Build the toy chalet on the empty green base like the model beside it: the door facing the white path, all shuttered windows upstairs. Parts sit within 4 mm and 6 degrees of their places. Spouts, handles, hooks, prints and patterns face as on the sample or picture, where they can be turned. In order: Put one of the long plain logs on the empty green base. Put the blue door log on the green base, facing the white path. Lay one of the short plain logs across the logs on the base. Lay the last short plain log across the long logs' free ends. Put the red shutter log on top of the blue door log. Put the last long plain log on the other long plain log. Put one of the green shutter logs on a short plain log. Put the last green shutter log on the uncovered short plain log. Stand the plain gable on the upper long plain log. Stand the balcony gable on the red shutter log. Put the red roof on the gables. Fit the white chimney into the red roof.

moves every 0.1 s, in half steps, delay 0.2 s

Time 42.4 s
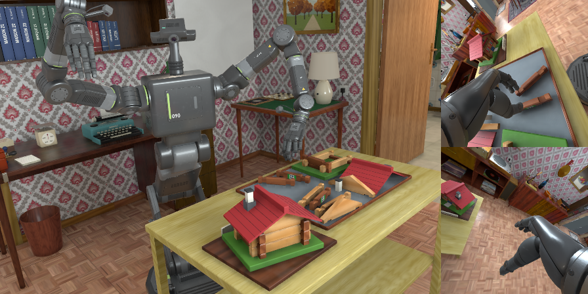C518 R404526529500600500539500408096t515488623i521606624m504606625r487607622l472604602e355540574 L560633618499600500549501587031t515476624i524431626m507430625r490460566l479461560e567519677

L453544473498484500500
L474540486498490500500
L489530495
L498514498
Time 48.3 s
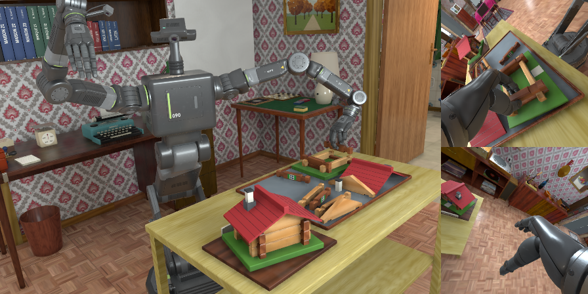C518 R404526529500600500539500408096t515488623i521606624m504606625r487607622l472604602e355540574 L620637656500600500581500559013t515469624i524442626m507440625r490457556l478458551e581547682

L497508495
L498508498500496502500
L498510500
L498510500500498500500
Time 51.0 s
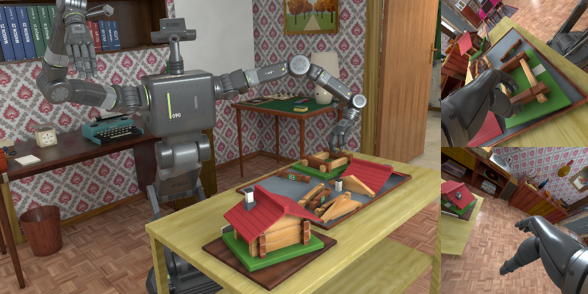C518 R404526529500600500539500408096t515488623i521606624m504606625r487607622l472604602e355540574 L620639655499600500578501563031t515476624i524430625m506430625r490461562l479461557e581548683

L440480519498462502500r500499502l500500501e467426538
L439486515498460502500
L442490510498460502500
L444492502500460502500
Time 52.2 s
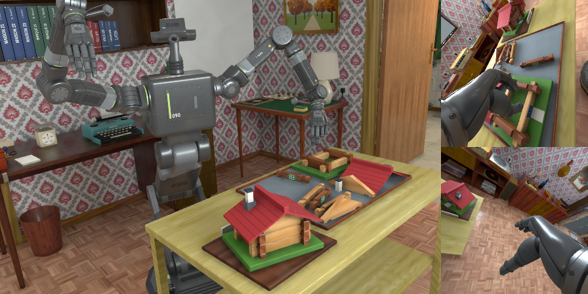C518 R404526529500600500539500408096t515488623i521606624m504606625r487607622l472604602e355540574 L593629650499600495514505599031t515476624i524431625m506430625r490460566l479461559e565518698

L492502398496464499500
L495504392498466500500
L499508387498468500500
L501508387498470498500
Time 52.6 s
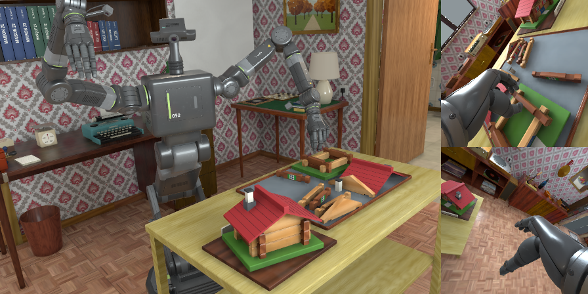C518 R404526529500600500539500408096t515488623i521606624m504606625r487607622l472604602e355540574 L590629632501600493486507599031t515476624i524431625m506430625r490460566l479461559e567522700

L505508397498474498500
L506506407497476497500e536572459
L508508408497476497500e523534425
L506508399497478497500e513512396
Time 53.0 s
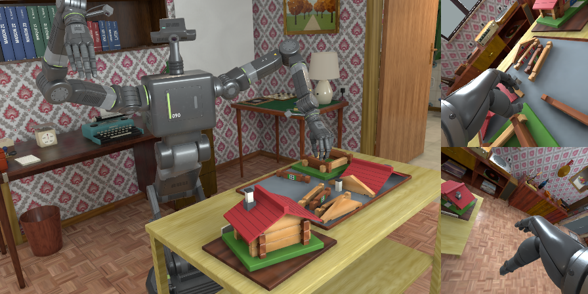C518 R404526529500600500539500408096t515488623i521606624m504606625r487607622l472604602e355540574 L589631609502600494466507594031t515476624i524431625m506430625r490460566l479461559e576538697

L504514390498480500500
L503516388498480500500
L500520389497480497500
L500522389497480497500
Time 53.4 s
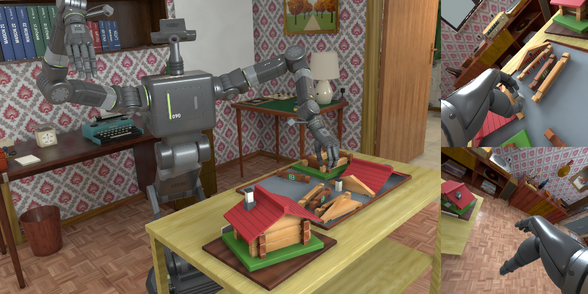C518 R404526529500600500539500408096t515488623i521606624m504606625r487607622l472604602e355540574 L591634589504600493451508587031t515476624i524431625m506430625r490460566l479461559e579542678

L501524396498482498500
L500526410498486500500
L499528432498490500500e462516412
L501526461498494498500e462502430
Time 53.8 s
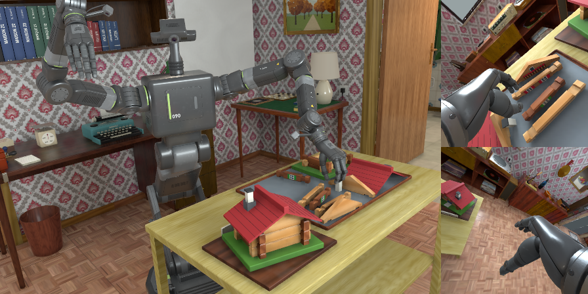C518 R404526528500600500539500408096t515488623i521606624m504606625r487607622l472604602e355540574 L591639566505600493439509579031t515476624i524431625m506430625r490460566l479461559e575545652

L502514484498496498500e471494455
L500506498e486496480
L502498500498500500500e497500495
Le498500498
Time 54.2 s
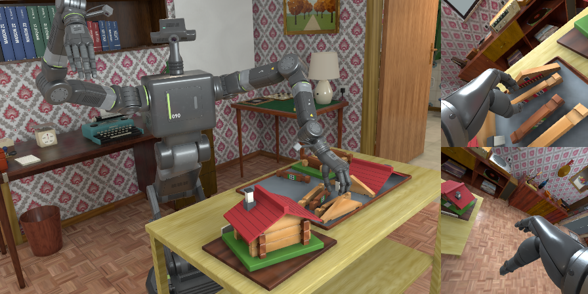C518 R404526528500600500539500408096t515488623i521606624m504606625r487607622l472604602e355540574 L590644556506600493435509576031t515476624i524431625m506430625r490460566l479461559e568547638

hold
hold
hold
L500498502
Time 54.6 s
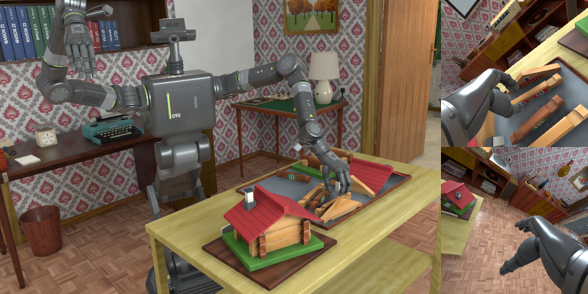C518 R404526529500600500539500408096t515488623i521606624m504606625r487607622l472604602e355540574 L591644556506600493435510575031t515476624i524431625m506430625r490460566l479461559e567546637

hold
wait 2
L500484502e506496512
L500468502e512494521
L500458502e513490525
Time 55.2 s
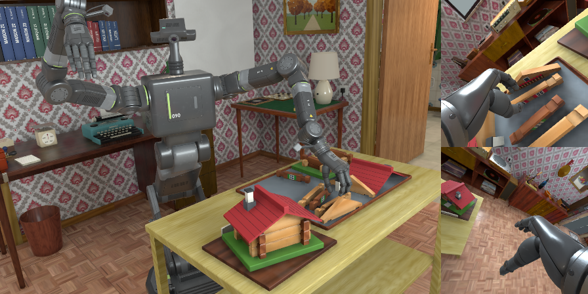C518 R404526528500600500539500408096t515488623i521606624m504606625r487607622l472604602e355540574 L591644556506600493435510575031t515476624i524431625m506430625r490460566l479461559e567546637

L499458504e513492525
L500464502
L500476502
hold
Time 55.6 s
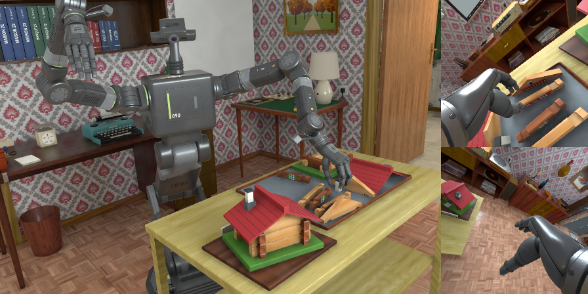C518 R404526529500600500539500408096t515488623i521606624m504606625r487607622l472604602e355540574 L591636556507599492435510575031t515476624i524431625m506430625r490460566l479461559e570545642

L500496502
hold
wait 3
L501498504
hold
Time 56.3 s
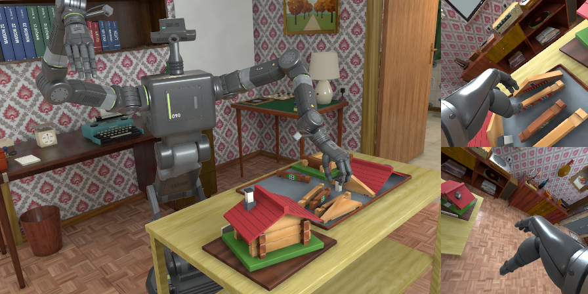C518 R404526528500600500539500408096t515488623i521606624m504606625r487607622l472604602e355540574 L591634556506600493435510575031t515476624i524431625m506430625r490460566l479461559e570543643

hold
hold
R500500502 L500496502
R500504502
R500510502e503516495 L500496502e501504504
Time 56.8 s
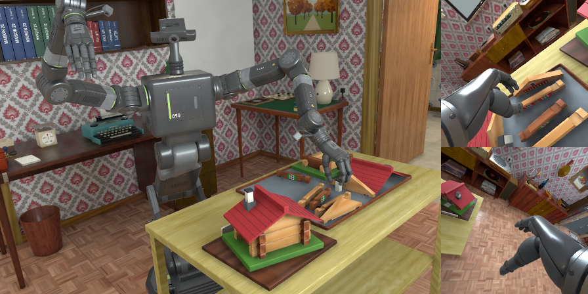C518 R404526528500600500539500408096t515488623i521606624m504606625r487607622l472604602e355540574 L591634556506600493435510575031t515476624i524431625m506430625r490460566l479461559e570543643

R500516502e508524492 L500496502e503508507
R502524500e508530490 Le502510509
R502524502e504530491 Le502508509
R499530504e501534494 Le504512509
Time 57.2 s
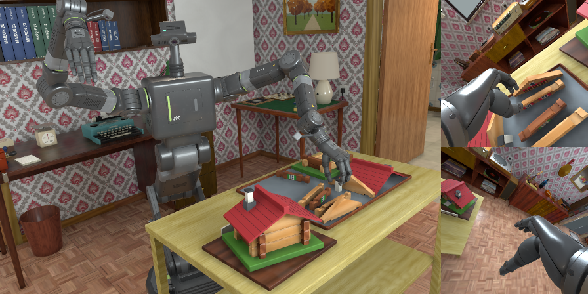C518 R404529528500600501539501408096t515488623i521606624m504606625r487607622l472604602e355543573 L591634556506600493435510575031t515476624i524431625m506430625r490460566l479461559e570544644

R500536502e499538496 L500494502e504514511
R500540502e499540494 Le503518513
R500540502e499540494 Le505518513
R500542502502500500500e497540495 Le505520513
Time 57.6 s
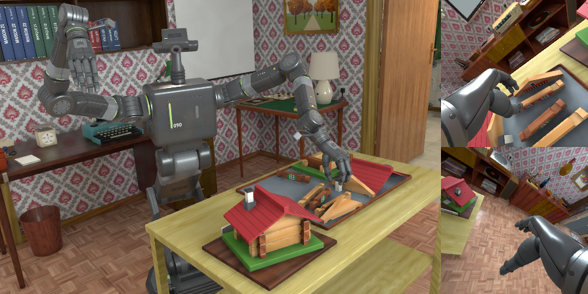C518 R404537528500600500539500408096t515488623i521606624m504606625r487607622l472604602e355550572 L591634556506600493435510575031t515476624i524431625m506430625r490460566l479461559e571547646

R500542502e495540497 Le503520513
R499542504e497542495 Le505524513
R499538504e497542495 Le505526513
R499536504e499540494 L500496502e505528513
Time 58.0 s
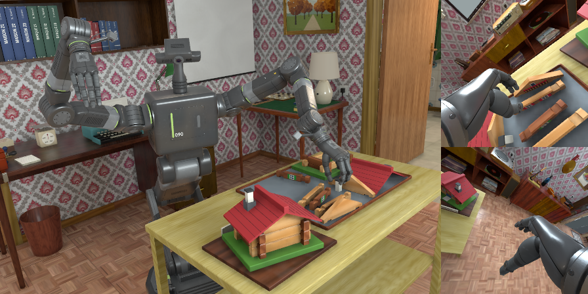C518 R404547528500600501539501408096t515488623i521606624m504606625r487607622l472604602e354559571 L591634556506600493435510575031t515476624i524431625m506430625r490460566l479461559e572551649

R500534502e499538494 Le506526512
R499530504e499534496 L500498502e504524509
R499522504e496526499 L500498502e503520507
R499520506e496522499 Le503520505
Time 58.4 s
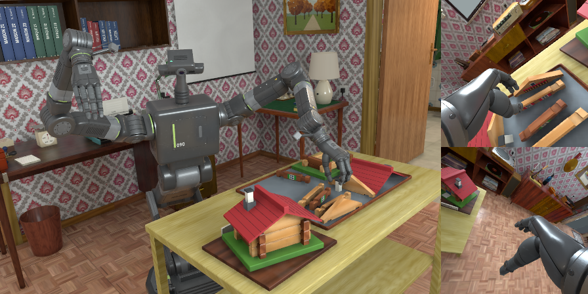C518 R404554528500600501539501408096t515488623i521606624m504606625r487607622l472604602e354568570 L591634556506600492435510575031t515476624i524431625m506430625r490460566l479461559e573557651

R501512506498500500500e496516501 L500498500
R499508504e498512500 L500502502
R499502504 L500502502
L500500502
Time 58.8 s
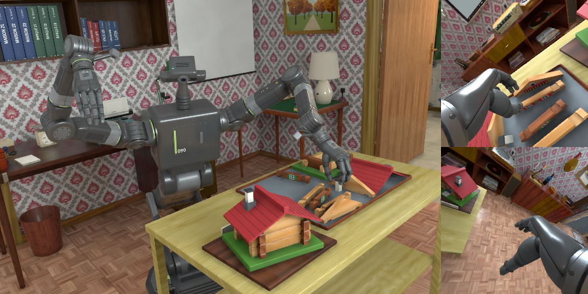C518 R404558528500600500539500408096t515488623i521606624m504606625r487607622l472604602e353572570 L591634556507599492435510575031t515476624i524431625m506430625r490460566l479461559e574560653

hold
hold
hold
L502528500
L502554498e519538488
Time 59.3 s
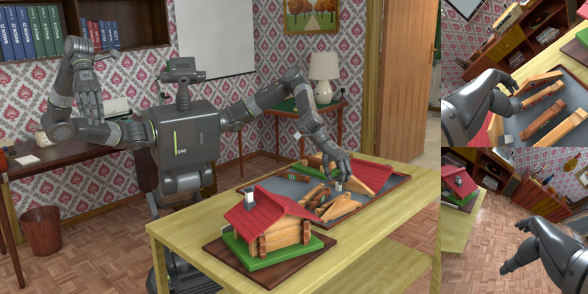C518 R404558529500600500539500408096t515488623i521606624m504606625r487607622l472604602e353573570 L591634556506600492435510575031t515476624i524431625m506430625r490460566l479461559e574561653

L502576500e520546482
L502574500e515540481
L500560502
L498536502
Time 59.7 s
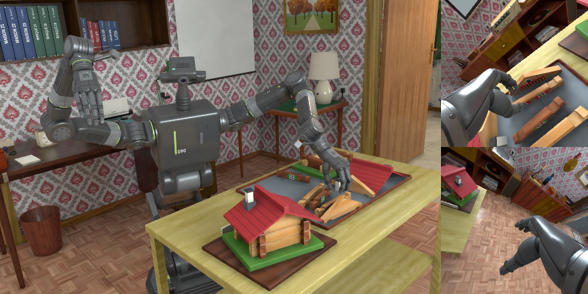C518 R404559529500600500539500408096t515488623i521606624m504606625r487607622l472604602e353573570 L591643556506600493435510575031t515476624i524431625m506430625r490460566l479461559e576566651

L500514502
hold
hold
L500500502
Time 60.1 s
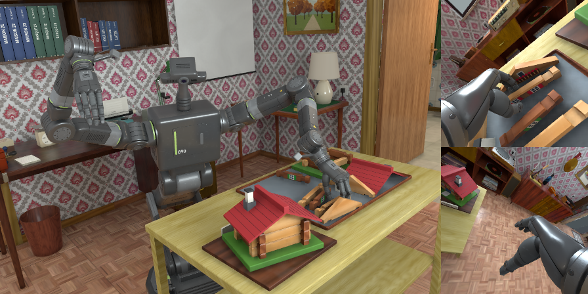C518 R404559529500600500539501408096t515488623i521606624m504606625r487607622l472604602e353573570 L591653556506600493435510575031t515476624i524431625m506430625r490460566l479461559e578570649

Lt500497500i500502500m500503500
R500498502 Lt500495500i500505500m500505500
Lt500495500m500505500
Lt500495500i500505500m500505500
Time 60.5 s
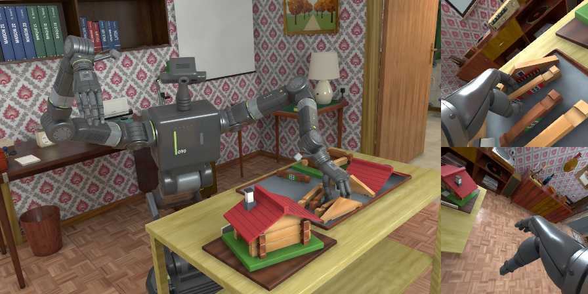C518 R404559529500600500539501408096t515488623i521606624m504606625r487607622l472604602e353573570 L591653556506600493435510575029t515475624i524431625m506431625r490460566l479461559e578571648

Lt500496500i500505500m500505500
Lt500496500i500505500m500506500
Lt500498500i500505500m500506500
Lt500496499i500501499m500502499
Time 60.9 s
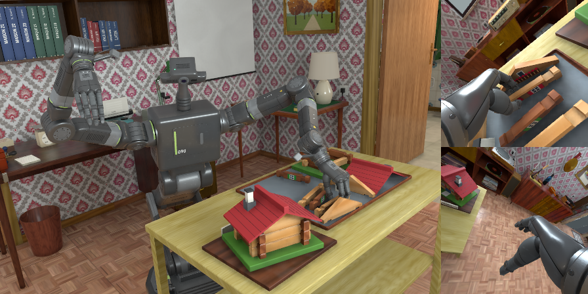C518 R404559529500600501539501408096t515488623i521606624m504606625r487607622l472604602e353573570 L591653556506600493435510575016t515469625i524438626m506438626r490460566l479461559e578571648

Lt501489497i499503499m500503498r500500498l500499499
Lt501483495i499505498m500505497r500500497l501500497
L500496502t501483495i499507498m500507497r500500497l501499497
L500484502t501484495i499509497m499509496r500500497
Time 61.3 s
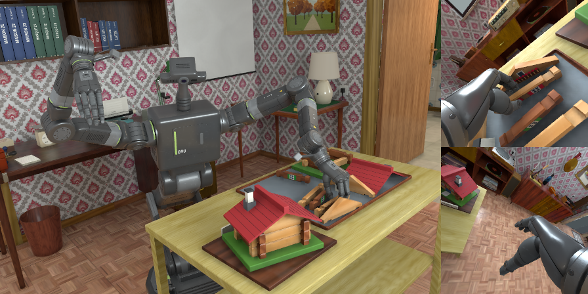C518 R404559529500600500539501408096t515488623i521606624m504606625r487607622l472604602e353573570 L591653556506600493435510575014t515468625i524439625m506439626r490460565l479461558e578570648

L500468502r500500497l501500498
L500446502r500500497l500500498
L499428504r500500497l500500498
L501414515
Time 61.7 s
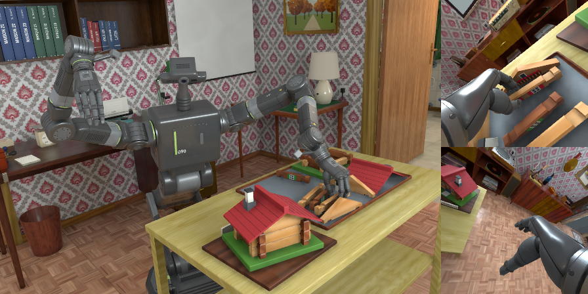C518 R404559528500600501539501408096t515488623i521606624m504606625r487607622l472604602e353573570 L591649556507600493435510575013t515467624i524439625m506440625r490460561l479461555e577569649

L503412531r500499497l500499498
L508432563
L510460592500502500500
L512486609500504500500r499499499l500499499
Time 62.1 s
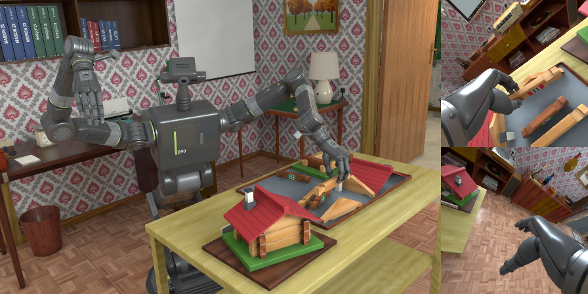C518 R404559528500600501539501408096t515488623i521606624m504606625r487607622l472604602e353573570 L591634559507599492435510575013t515467624i524439625m506440625r490460559l479460553e576563657

L513494614
L514500612
L512500609502502500500r500499499
L510500594
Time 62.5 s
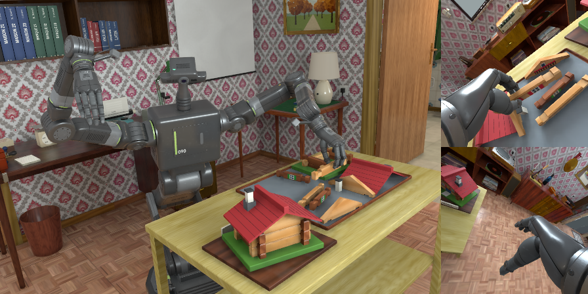C518 R404558529500600501539501408096t515488623i521606624m504606625r487607622l472604602e353573570 L594629582507599492436511576013t515467624i524439625m506440625r490458557l478459551e580569680

L506500575502504500500e510698545
L504500566e498708510
L505502577502504500500e477686501
L512502601e460640516
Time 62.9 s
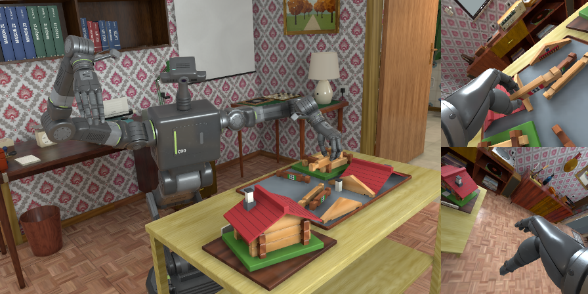C518 R404558529500600500539500408096t515488623i521606624m504606625r487607622l472604602e353573570 L596628600506599491438511578013t515467624i524439625m506440625r490458556l478458551e583601699

L513500614e452612522
L515498616502500498500e452588524
L513500616502502500500e453568526
L513500614502502500500e455540545
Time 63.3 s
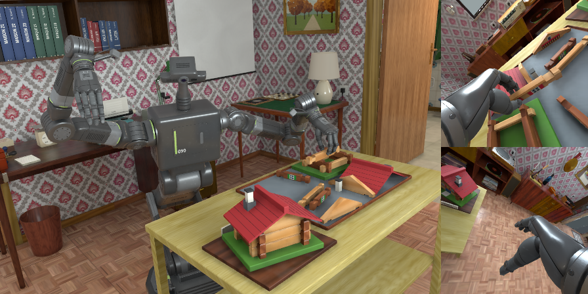C518 R404558529500600500539501408096t515488623i521606624m504606625r487607622l472604602e353573570 L598629620506599491439511579013t515467624i524439625m506440625r490458556l478459551e576633700

L513500614502502500500e453516563
L514500612e451502573
L512500601502502500500e452496569
L511504589e453492563
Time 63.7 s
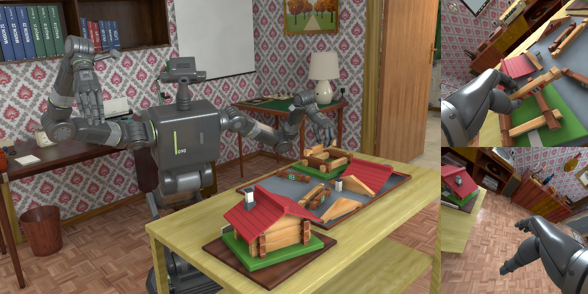C518 R404558529500600500539501408096t515488623i521606624m504606625r487607622l472604602e353573570 L601629643506599491441511580013t515467624i524439625m506440625r490458556l478459551e566644709

L507510559e464498543
L502518527502500498500e474506523
L501516506
L500506500
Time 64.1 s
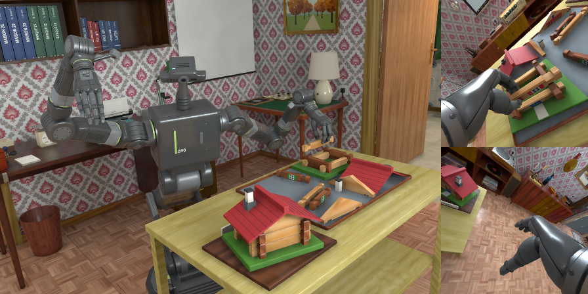C518 R404558529500600500539500408096t515488623i521606624m504606625r487607622l472604602e353573570 L602631659505599491442510581013t515467624i524439625m506440625r490458556l478459551e556644721

hold
hold
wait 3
L501500496
hold
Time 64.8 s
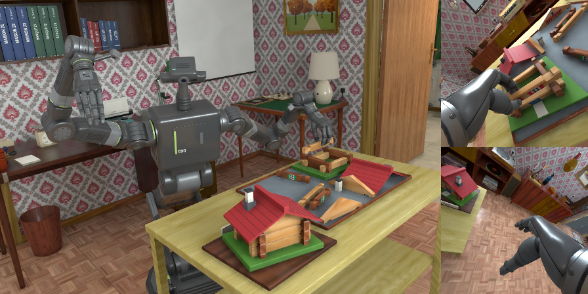C518 R404558529500600500539500408096t515488623i521606624m504606625r487607622l472604602e353573570 L603633659506599492442510581013t515467624i524439625m506440625r490458556l478459551e554645722

hold
hold
L500498500500500502500
L500502498501502504500
L500506498501504504500
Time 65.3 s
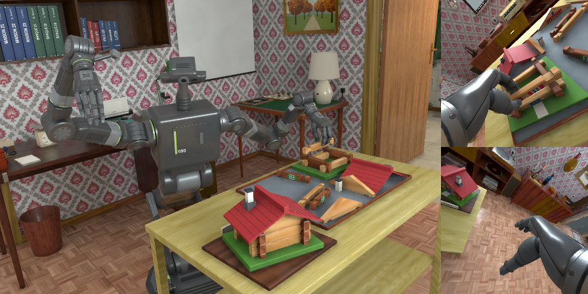C518 R404558529500600500539500408096t515488623i521606624m504606625r487607622l472604602e353573570 L603633658506599492442510581013t515467624i524439625m506440625r490458556l478459551e555645722

L500510498501504504500
L500510498
L500510500
L500510500500502500500
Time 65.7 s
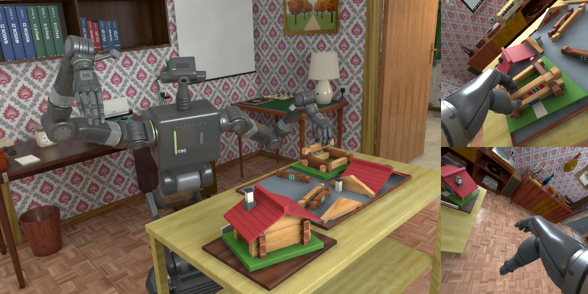C518 R404558529500600500539500408096t515488623i521606624m504606625r487607622l472604602e353573570 L603634658503600492443508582013t515467624i524439625m506440625r490458556l478459551e555644722

L500510500
L500510500
L500510500
L498510500
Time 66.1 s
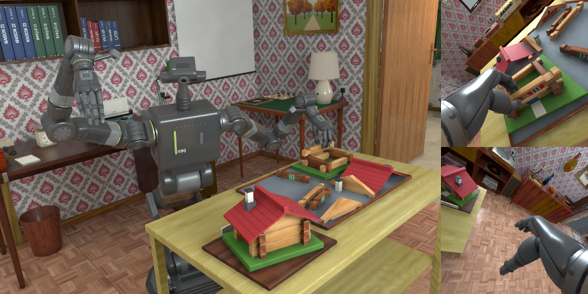C518 R404558529500600500539500408096t515488623i521606624m504606625r487607622l472604602e353573570 L603637658502600492444508582013t515467624i524439625m506440625r490458556l478459551e554646722

L498510500
L500510500
L500508500
hold
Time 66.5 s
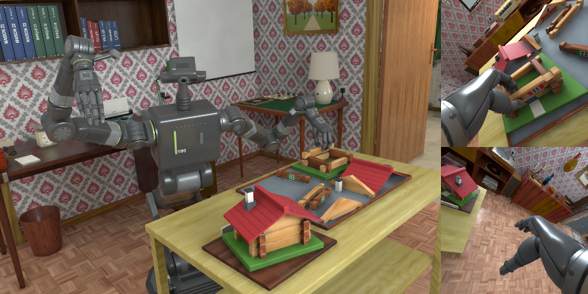C518 R404558529500600500539500408096t515488623i521606624m504606625r487607622l472604602e353573570 L603639658502600492444508582013t515467624i524439625m506440625r490458556l478459551e552647722

L498500498
hold
hold
L500498500t501491497i499505498m500504498
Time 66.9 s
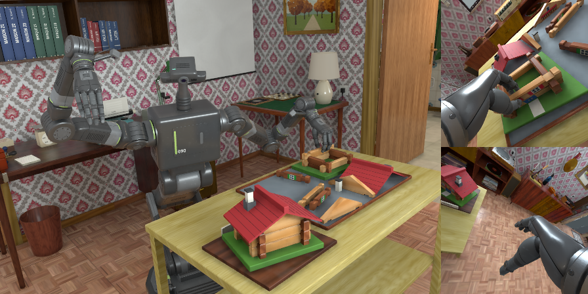C518 R404558529500600500539500408096t515488623i521606624m504606625r487607622l472604602e353573570 L603640658502600492444508582013t515467624i524439625m506440625r490458556l478459551e551648722

Lt500499500i500501500m500501500
Lt500501500i500499500m500499500
Lt500501500i500498500m500498500
Lt500501500i500498500m500498500
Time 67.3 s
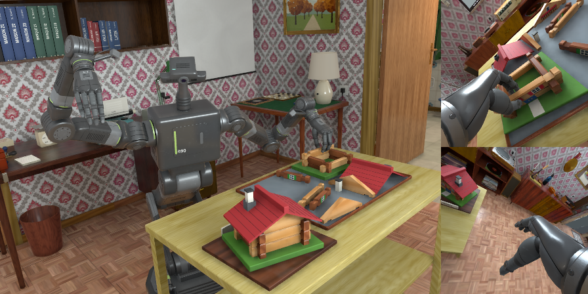C518 R404558529500600500539500408096t515488623i521606624m504606625r487607622l472604602e353573570 L603640658502600492444508582015t515469625i524439625m506439626r490458556l478459551e551647722

Lt500502500i500497500m500497500
Lt500506500i500493500m500493500r500502502l500501502
L500496500i500494500r500502506l500501503
L500484500l501503504
L498470498l501501505
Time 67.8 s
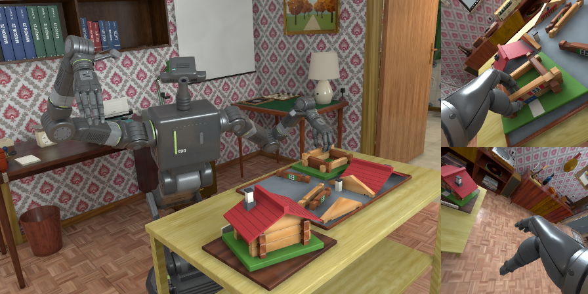C518 R404558529500600500539500408096t515488623i521606624m504606625r487607622l472604602e353573570 L603640658502600492444508582025t515473625i524433625m506433625r490459558l478459552e551647722

L496460491500508500500r500500502
L494458482502516500500i499500500r500500502l500500503
L491466469502528500500r500500502
L488478460502536500500r500500502
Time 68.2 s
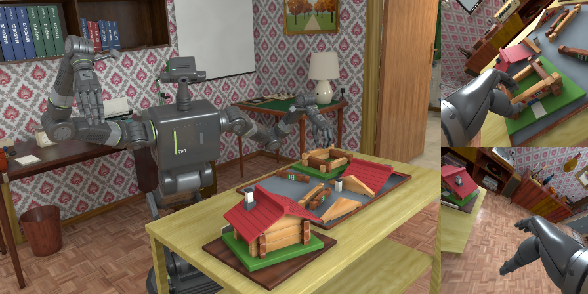C518 R404558529500600500539500408096t515488623i521606624m504606625r487607622l472604602e353573570 L602634657502600492447508584030t515476625i524431625m506431626r490460563l479461558e555645722

L485486458500540500500r500500502l500500501
L485488456500540500500
L485490456500540500500
L485492456500540500500
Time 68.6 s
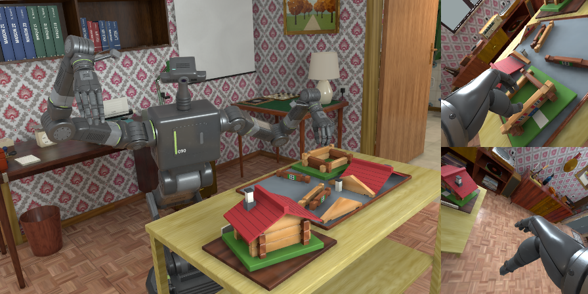C518 R404558529500600500539500408096t515488623i521606624m504606625r487607622l472604602e353573570 L600630649500600493470506595030t515476625i523431625m506431626r490460565l478461559e562639719

L485494458500540500500
L483496457500540500500
L485496458500538500500
L485496458500538500500
